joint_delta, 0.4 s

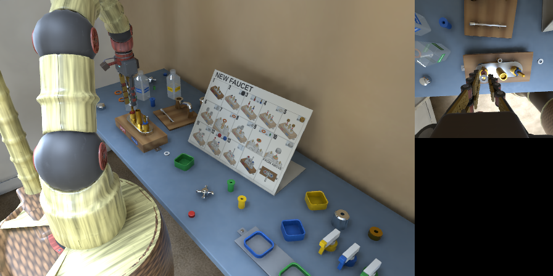R joints -53 35 24 72 -1 49 56, 440 550 138, 0 -1 -100, -4 -100 1, 20. Torso joints 284. Base. Camera -94 -550 809, 52 62 -59, 76 -65 0

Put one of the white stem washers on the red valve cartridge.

R499500504503500489501490 B500500500
